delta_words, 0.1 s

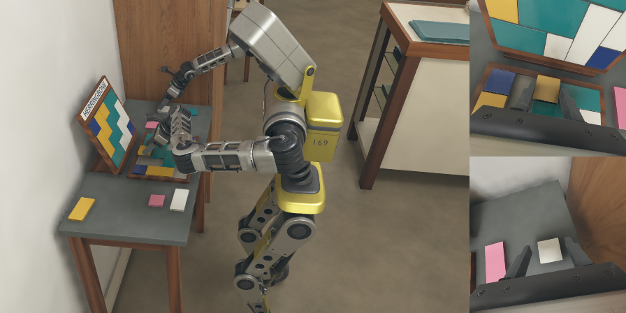R -267 974 1550, -57 82 6, 11 0 99, 66. L -279 971 1219, -64 77 4, 7 0 100, 47. Base. Camera 1017, 4 63 77, 100 -6 0

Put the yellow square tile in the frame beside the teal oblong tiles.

R right 1 down 7 near 1 tipaway 0 L down 5 close 6 B500500500
